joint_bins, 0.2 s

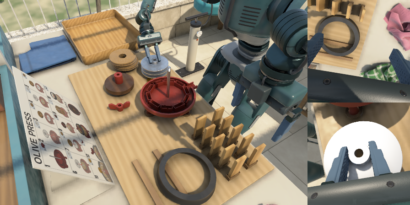R joints 69 85 -103 121 -55 34 -79, 329 -226 92, 14 74 -66, 98 -18 1, 33. L joints -20 127 20 108 122 -77 27, 403 356 305, 0 0 -100, 0 100 0, 110. Torso joints 420. Base. Camera 768 524 694, -35 -61 -71, -86 51 -1

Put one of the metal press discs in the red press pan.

133 130 133 135 120 132 144 0 128 128 128 128 128 128 128 255 128 128 128 128
